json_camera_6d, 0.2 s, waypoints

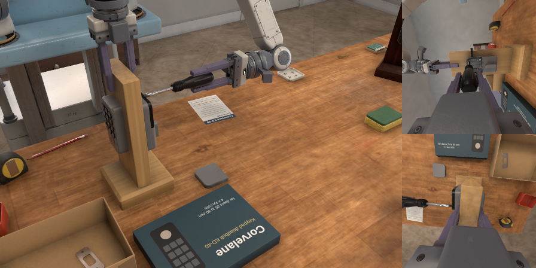R -163 -106 753, 0 80 60, -85 32 -42, 35. L -12 -128 882, -86 30 -41, -1 79 61, 33. Camera 649, -1 -80 -60
{"right": {"position": [-0.163, -0.106, 0.753], "rotation": [0.527, 0.507, -0.682, -0.850, 0.319, -0.420], "gripper": 0.035}, "left": {"position": [-0.012, -0.128, 0.882], "rotation": [-0.508, -0.528, 0.681, -0.010, 0.794, 0.608], "gripper": 0.033}}

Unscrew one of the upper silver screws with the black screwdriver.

{"right": {"position": [-0.160, -0.102, 0.757], "rotation": [0.525, 0.509, -0.682, -0.851, 0.322, -0.415], "gripper": 0.025}, "left": {"position": [-0.014, -0.126, 0.879], "rotation": [-0.386, -0.917, 0.102, -0.346, 0.246, 0.905], "gripper": 0.023}}
